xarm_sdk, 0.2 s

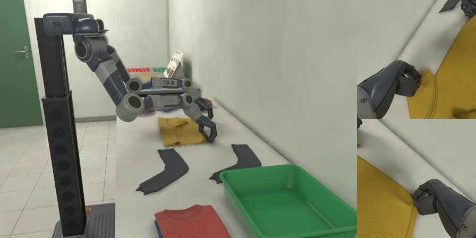R 594 -180 814, 1 0 -100, 100 -1 1, 0, tips 18 51 118, 22 60 125, 4 54 123, -13 56 122, -28 58 109. L 657 99 814, 1 -1 -100, -86 51 -1, 0, tips 17 -47 120, 24 -59 125, 4 -57 124, -13 -55 122, -28 -58 109. Base. Camera 212 -1543 1377, 16 94 -31, 98 -18 -1
right.set_servo_cartesian([593.5, -179.6, 813.6, 179.4, -0.1, 89.2])
right.set_gripper_position(0)
right.move_thumb(17.9, 50.8, 117.9)
right.move_index(22.5, 59.7, 124.6)
right.move_middle(4.1, 54.4, 122.8)
right.move_ring(-12.7, 55.5, 121.8)
right.move_little(-27.6, 57.6, 109.1)
left.set_servo_cartesian([656.9, 99.4, 813.7, -179.3, 0.0, -120.8])
left.set_gripper_position(0)
left.move_thumb(16.8, -47.0, 119.6)
left.move_index(23.8, -59.0, 124.6)
left.move_middle(4.4, -57.1, 123.7)
left.move_ring(-12.7, -55.4, 121.9)
left.move_little(-28.0, -57.5, 109.0)
base.move(0.0, 0.0, 0.0)

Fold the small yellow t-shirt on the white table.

right.set_servo_cartesian([589.5, -178.6, 809.0, 179.9, 0.0, 89.2])
right.move_thumb(19.9, 72.8, 104.9)
right.move_index(19.3, 37.9, 115.5)
right.move_middle(5.1, 46.4, 119.8)
right.move_ring(-12.7, 53.7, 121.7)
right.move_little(-27.6, 55.6, 109.1)
left.set_servo_cartesian([653.3, 100.7, 808.8, -179.8, 0.0, -120.8])
left.move_thumb(20.8, -74.0, 103.6)
left.move_index(19.8, -37.0, 115.6)
left.move_middle(4.4, -47.1, 119.7)
left.move_ring(-12.7, -53.4, 121.9)
left.move_little(-27.0, -56.3, 109.0)
base.move(0.1, 0.1, 0.0)
